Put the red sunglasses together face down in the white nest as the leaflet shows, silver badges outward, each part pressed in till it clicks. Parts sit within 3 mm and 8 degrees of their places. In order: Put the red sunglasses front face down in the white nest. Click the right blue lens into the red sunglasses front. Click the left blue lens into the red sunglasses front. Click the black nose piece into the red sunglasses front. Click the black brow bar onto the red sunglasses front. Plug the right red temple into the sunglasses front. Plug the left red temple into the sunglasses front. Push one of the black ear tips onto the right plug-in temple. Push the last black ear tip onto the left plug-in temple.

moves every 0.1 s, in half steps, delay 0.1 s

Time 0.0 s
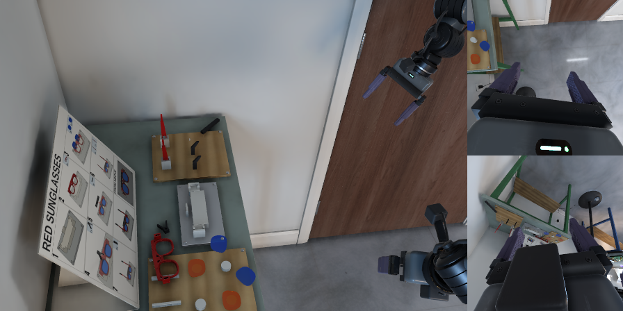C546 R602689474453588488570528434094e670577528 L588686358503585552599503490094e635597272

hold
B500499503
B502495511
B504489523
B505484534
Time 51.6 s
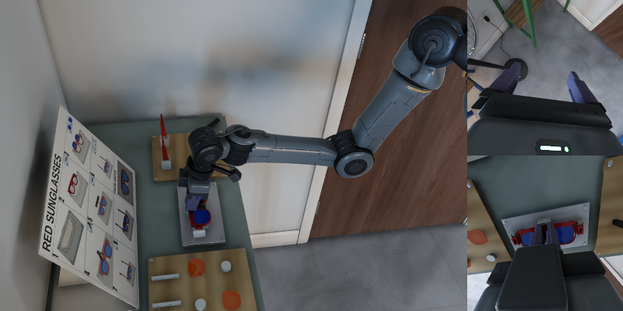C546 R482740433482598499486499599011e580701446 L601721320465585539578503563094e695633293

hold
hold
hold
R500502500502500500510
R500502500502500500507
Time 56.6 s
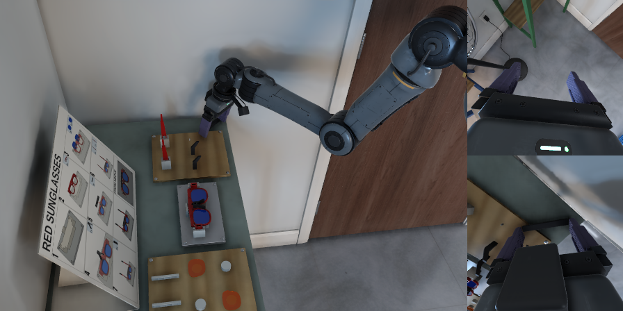C546 R493747518478597503554510583094e577699463 L601721320465585539578503563094e695633293

R500500500500500500500
R500500500500500500490
R500500500500500500490
R500500500500500500490
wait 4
R498480488499510504500
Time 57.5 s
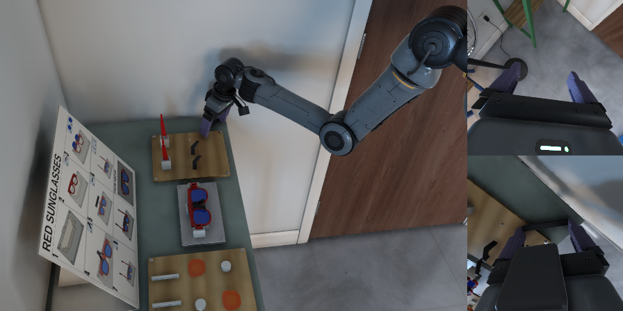C546 R493748518478597502554510584089e577699463 L601721320465585539578503563094e695633293

R496462474497522508500
R493454452494538513500
R491454435492554517500
R489452425490562516500
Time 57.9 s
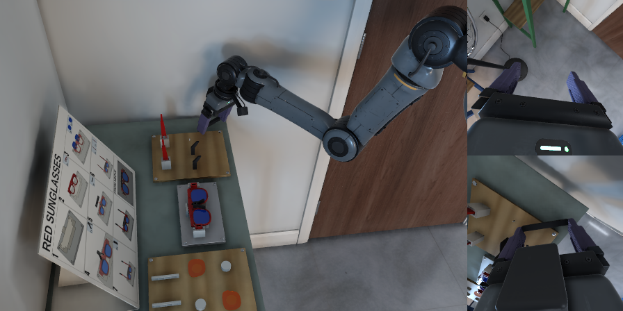C546 R492740513472596504567516573089e580700457 L601721320465585539578503563094e695633293

R489450423487562510500
R487456423483562507500
R487468421479562507500
R488482419475562506500
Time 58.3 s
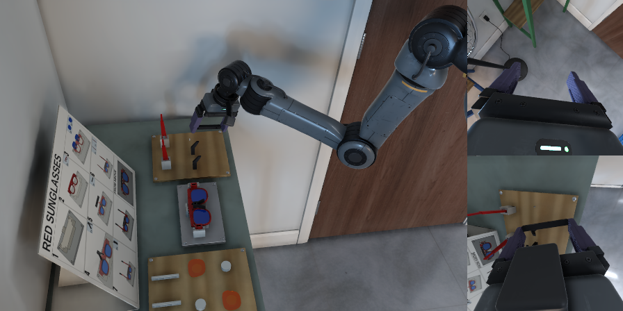C546 R490730496467594510591528532089e587703457 L601721320465585539578503563094e695633293

R490492417473562506500
R486496419471560508500
R487500421471558508500
R488502419469558511500
